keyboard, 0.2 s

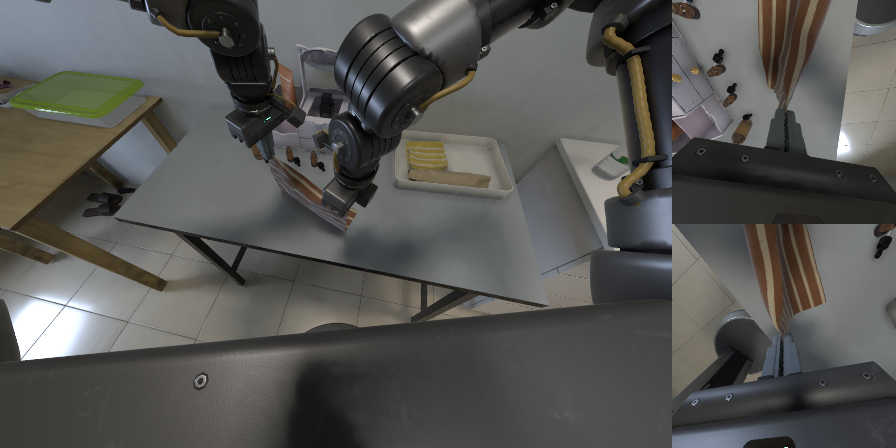R 17 394 285, -10 99 14, 58 -5 81, 2. L -158 350 415, -10 99 14, -58 6 -81, 3. Base. Head -5 58. Camera 555, 0 85 53, 100 0 0

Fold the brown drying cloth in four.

R> d5 r6 w2 i1 e1 j1 x2 L> d9 r10 w4 i1 e1 j1 x3
